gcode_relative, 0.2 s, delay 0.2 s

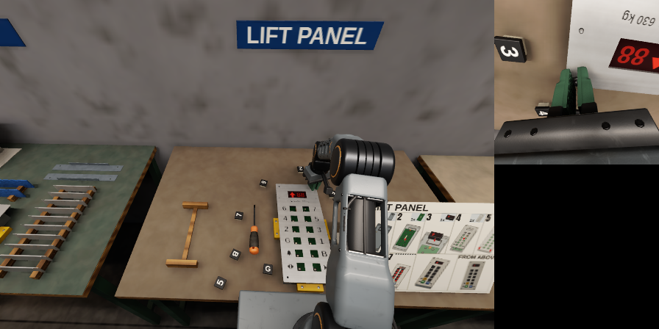R 597 -81 53, 0 0 -100, -33 94 -1, 7. Base. Camera 21 170 758, 70 3 -72, 4 -100 0

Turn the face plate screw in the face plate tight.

G91 G1 X0.0 Y0.0 Z0.0 A0.1 B0.0 C15.3 S22.3
